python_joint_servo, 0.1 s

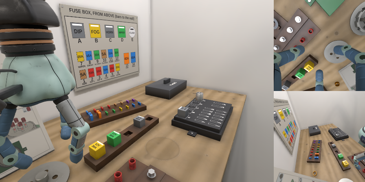R joints -22 25 97 -3 51 22, 457 190 122, -1 0 -100, 100 4 -1, 68, tips 0 -43 146, 36 21 147, -36 21 147. Torso joints 273. Base. Camera 241 309 282, 44 -84 -31, -89 -45 -4
arm.servo_j([-0.386, 0.434, 1.697, -0.061, 0.895, 0.379])
arm.gripper.move(0.068)
arm.move_thumb(0.000, -0.043, 0.146)
arm.move_index(0.036, 0.021, 0.147)
arm.move_middle(-0.036, 0.021, 0.147)
torso.move(0.273)
base.move(0.000, 0.000, 0.000)

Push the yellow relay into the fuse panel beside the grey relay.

arm.servo_j([-0.363, 0.427, 1.711, -0.055, 0.886, 0.528])
arm.move_thumb(0.000, -0.042, 0.146)
arm.move_index(0.036, 0.021, 0.146)
